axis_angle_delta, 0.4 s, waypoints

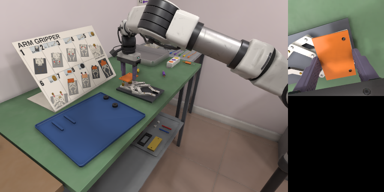R 846 -155 76, 0 0 -100, 100 -5 0, 57. Base. Camera 362 499 467, 43 -73 -53, -85 -53 4

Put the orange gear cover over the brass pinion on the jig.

position: 0.3 -1.0 -1.3; rotation: -0.03 -0.02 1.00 3.1; gripper: 4.7
base: 0.0 0.0 0.0
